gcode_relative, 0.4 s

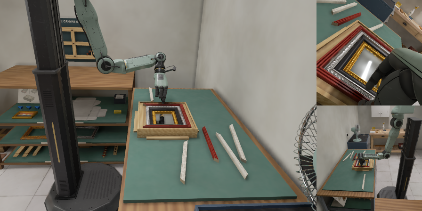R 521 -32 93, 0 -4 -100, -5 -100 4, 13, tips 20 34 148, 21 78 150, 8 53 88, -13 48 79. Base. Camera 345 -1307 614, 11 91 -40, 99 -10 4

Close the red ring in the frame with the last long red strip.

G91 G1 X0.0 Y0.0 Z17.3 A0.0 B0.0 C0.0 S12.1
M100 (middle) -0.1 -1.0 1.5
